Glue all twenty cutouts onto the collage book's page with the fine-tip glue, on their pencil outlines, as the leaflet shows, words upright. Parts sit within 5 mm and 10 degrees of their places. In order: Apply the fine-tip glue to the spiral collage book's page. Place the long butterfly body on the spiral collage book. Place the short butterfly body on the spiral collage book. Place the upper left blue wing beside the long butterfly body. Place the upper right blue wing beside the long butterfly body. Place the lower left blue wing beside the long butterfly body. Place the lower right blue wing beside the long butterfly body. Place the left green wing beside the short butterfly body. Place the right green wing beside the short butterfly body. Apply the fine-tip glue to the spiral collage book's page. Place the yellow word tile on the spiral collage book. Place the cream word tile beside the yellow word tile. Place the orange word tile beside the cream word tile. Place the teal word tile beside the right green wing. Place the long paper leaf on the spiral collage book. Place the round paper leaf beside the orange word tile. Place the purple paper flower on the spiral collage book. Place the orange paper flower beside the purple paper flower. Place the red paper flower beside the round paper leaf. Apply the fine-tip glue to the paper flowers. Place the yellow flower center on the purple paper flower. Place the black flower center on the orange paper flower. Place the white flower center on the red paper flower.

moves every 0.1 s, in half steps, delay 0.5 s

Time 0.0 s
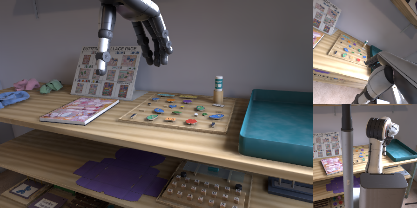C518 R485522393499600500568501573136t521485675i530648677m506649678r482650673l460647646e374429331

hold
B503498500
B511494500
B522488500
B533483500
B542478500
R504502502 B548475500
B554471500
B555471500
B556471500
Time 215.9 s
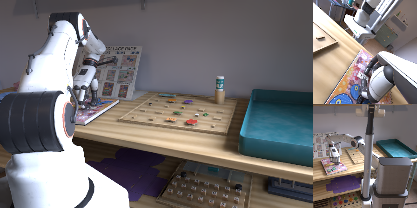C518 R423587501499600500469500405007t525546654i525585656m509564589r486561580l469560572e437500433

R502498496t500499500i500501500
Rt500498500i500502500
Rt500497500i500503500
Rt500499500i500503500m500499506r500497504l501497503
Rm500499508r500496505l500498504
Rm500499508r500497509l501497508
Rm500500509r500500506l500500505
Rm500500508r500500504l501499503
Rm500500507r500500503l501500502
Rm500500503r500500503l501500502
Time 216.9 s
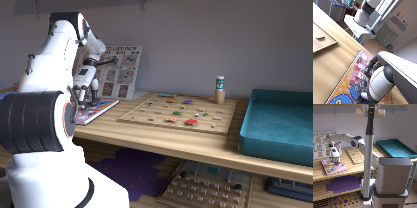C518 R423586501499600500469500405011t524544655i525588657m509563590r486560581l469559573e437500433

Rm500500502r500500503l500500502
R502490496502498501500r500500503l500500503
R505476496
R517464489500492500500t500495500i499504500
R544464476500480500500t499491500i498508500l501499501
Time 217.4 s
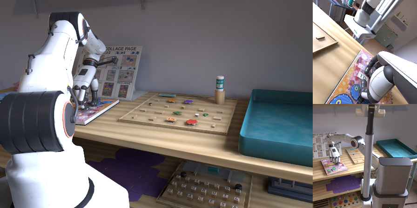C518 R423587501499600500469500405010t524544655i525589657m509562604r486557589l469556580e437500433

R564470466500470500500
R574478460499466497500
R576484459497464496500
R576488459497464496500
R576490459497464496500
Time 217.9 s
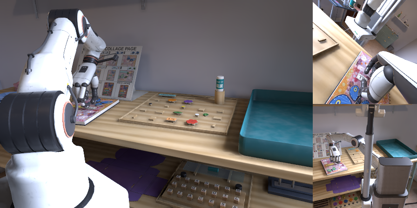C518 R424582500499600501472501404011t524544655i525590657m509562606r486557594l469556584e438498431

R579490458497462496500
R578490460497464496500
R576492459497464496500
R577494457497464496500
R576496459499464497500
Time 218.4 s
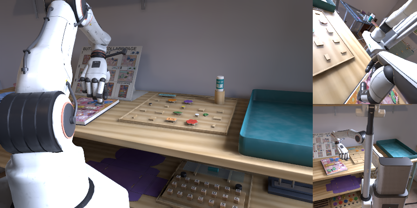C518 R444577490498600502503502400023t523535655i524597657m509562606r486557594l470555585e442485422

R578496460499464497500
R579496458499464497500
R576496459499464497500
R579496458499464497500
R578496460499464497500
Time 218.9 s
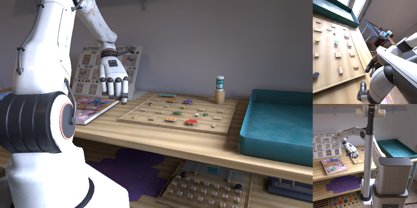C518 R465575480498600501537501407023t523535655i524597657m509562606r486557594l470555585e446474411

R576498459500464496500
R576500459500464496500
R575502461499466497500
R570502463499468497500
R557504469500474496500
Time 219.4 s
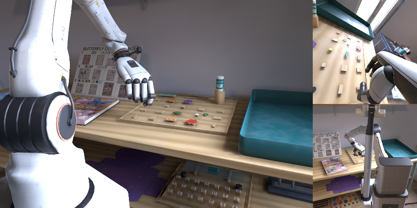C518 R486575469498600501567502426023t523535655i524597657m509562606r486557594l470555585e449465397

R539504478502482496500
R525504486502488496500
R514504491499494497500
R505502496
hold
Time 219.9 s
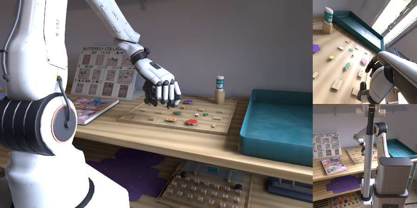C518 R507576459498600499588502452023t523535655i524597657m509562606r486557594l470555585e452460384

R501498498501500498500
hold
hold
R503508499
R504520500
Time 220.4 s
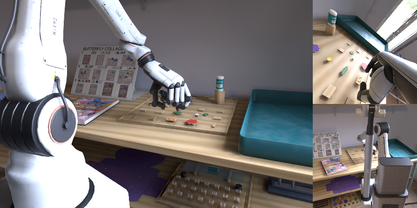C518 R513577456499600499592501461023t523535655i524597657m509562606r486557594l470555585e452458381

R504530500500502500500
R503532499
R503530499
R501524498
R499516497
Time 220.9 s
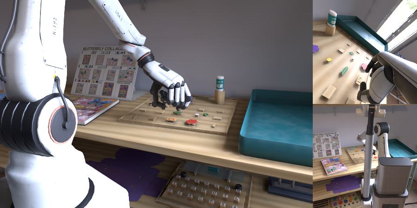C518 R513577456500600500592500461023t523535655i524597657m509562606r486557594l470555585e452459381

R498508499
R500504500
R501500498
hold
Rt501507500i501497500
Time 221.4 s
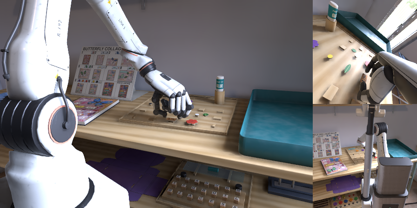C518 R514586456500600499592500460023t523535655i524597657m509562606r486557594l470555585e454461386

Rt501509500i501495500
Rt501507500i501495500
Rt500499500i500498500
Rt500499499i500498499m500500499r500500499l500500499
Rt500501498i500496498m500499495r500500496l500500496
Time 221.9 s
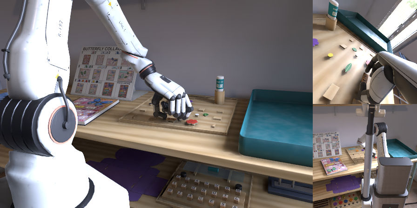C518 R514587456500600500592500460023t523536655i524597657m509562606r486557594l470555585e455461387

Rt500503498l501501496
Rt501504499i501496499m500500495r500500496l501501496
Rm500500495r500500496l501501496
Rr500500496
Rt500505499i500495499m500500496r500501496l500501497
R501496498m500500496r500501496l500501497
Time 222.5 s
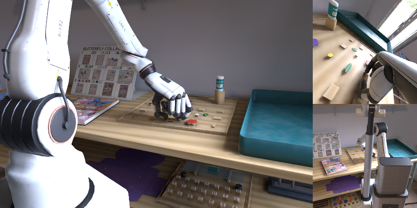C518 R514587456500600500592500460017t524540654i524593656m509562604r486557593l470555583e455461387

R501484498
R496472500m500500496r499501496l500501497
R476466507
R453466516500498500500i501495498m500501497r499501497l500501498
R430472526500496500500
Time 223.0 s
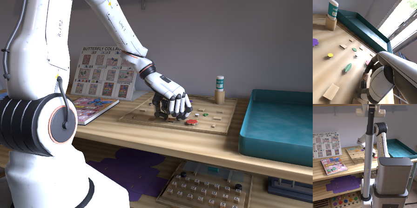C518 R514587456500600500592500460016t524540655i525593657m509562596r486557586l470557577e455461387

R413480531m500502498r500502498l500501499
R402486534500496500500
R402490536
R399492537501496503500
R400496535500496504500
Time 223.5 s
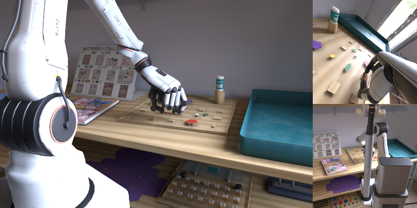C518 R509580458500600500592500461016t524540655i524593657m509562591r486559581l469558573e452459383

R402498536500496504500
R399500537501496503500
R399502537501496503500
R399504537501496503500
R402506536501496503500
